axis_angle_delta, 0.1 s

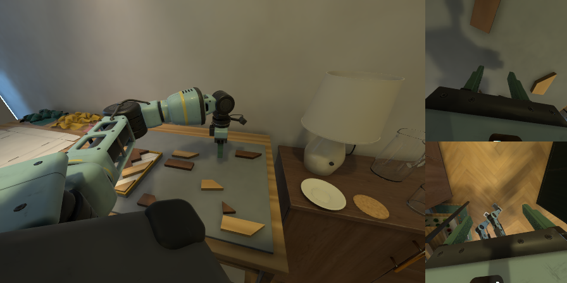R 287 -401 148, 1 -1 -100, -57 -82 0, 110. L 504 490 68, -1 1 -100, -62 -79 0, 53. Base. Head 55 32. Camera 175 74 445, 49 69 -53, 82 -57 0

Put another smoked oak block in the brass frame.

right position: 0.0 0.0 0.0; rotation: 0.94 -0.26 -0.20 0.1
left position: 5.6 -2.1 0.1; rotation: 0.09 -0.06 -0.99 4.5
base: 0.0 0.0 0.0
head: -0.1 0.0
